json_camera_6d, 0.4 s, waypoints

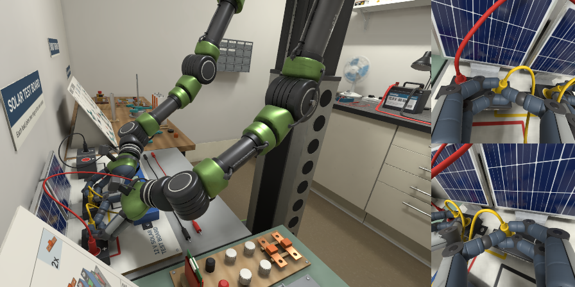R -315 149 564, -48 73 -49, -80 -13 59, 0, tips 0 -5 127, 12 15 131, -12 -3 126. L -272 184 487, -85 53 -4, -37 -54 76, 0, tips 0 6 127, 12 -13 132, -12 3 126. Base. Camera 421, 8 -93 -37
{"right": {"position": [-0.315, 0.149, 0.564], "rotation": [-0.364, -0.672, -0.645, -0.797, -0.134, 0.589], "gripper": 0.000, "thumb": [0.000, -0.005, 0.127], "index": [0.012, 0.015, 0.131], "middle": [-0.012, -0.003, 0.126]}, "left": {"position": [-0.272, 0.184, 0.487], "rotation": [-0.382, -0.656, -0.652, -0.371, -0.537, 0.758], "gripper": 0.000, "thumb": [0.000, 0.006, 0.127], "index": [0.012, -0.013, 0.132], "middle": [-0.012, 0.003, 0.126]}, "base": [0.000, 0.000, 0.000]}

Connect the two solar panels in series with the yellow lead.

{"right": {"position": [-0.313, 0.146, 0.566], "rotation": [-0.371, -0.666, -0.648, -0.795, -0.133, 0.592], "gripper": 0.013, "thumb": [0.000, -0.017, 0.129], "index": [0.012, 0.015, 0.130], "middle": [-0.012, 0.014, 0.130]}, "left": {"position": [-0.269, 0.183, 0.487], "rotation": [-0.387, -0.649, -0.654, -0.372, -0.540, 0.755], "gripper": 0.013, "thumb": [0.000, 0.016, 0.130], "index": [0.012, -0.015, 0.131], "middle": [-0.012, -0.016, 0.131]}, "base": [0.000, 0.000, 0.000]}
